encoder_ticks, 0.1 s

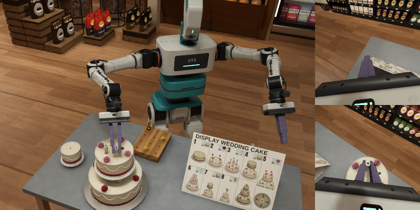R joints 99 74 -88 87 78 -64 22, 602 -506 1086, 62 -7 -78, -12 -99 0, 15. L joints 109 28 -106 63 83 -53 39, 761 204 1132, 70 -6 -71, -6 -100 3, 0. Torso joints 394. Base. Camera 1504 -615 1979, -77 24 -59, 27 96 4
3169,2894,1048,3041,2939,1317,2297,15,3286,2365,839,2769,2997,1447,2489,0,394,0,0,2048

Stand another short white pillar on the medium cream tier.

3163,2898,1039,3045,2936,1331,2301,8,3285,2365,839,2769,2997,1448,2489,0,394,0,0,2048
